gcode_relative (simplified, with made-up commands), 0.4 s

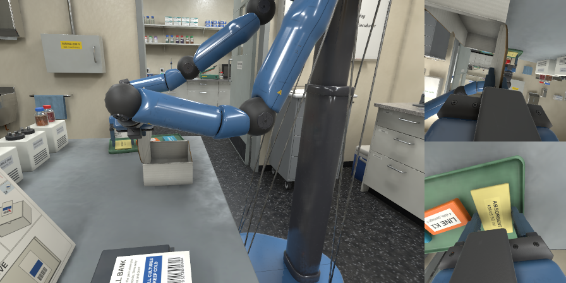R 662 -289 800, 0 1 -100, 98 19 0, 69. L 532 94 954, -2 -86 -52, 100 -1 -3, 7. Base. Camera 434 840 1152, -15 -94 -30, -99 15 2

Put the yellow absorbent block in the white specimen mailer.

T1 G91 G1 X0.0 Y-0.2 Z10.2 A0.0 B0.0 C0.0 S66.7
T2 G91 G1 X0.2 Y0.1 Z-0.3 A0.0 B0.0 C0.0 S0.3
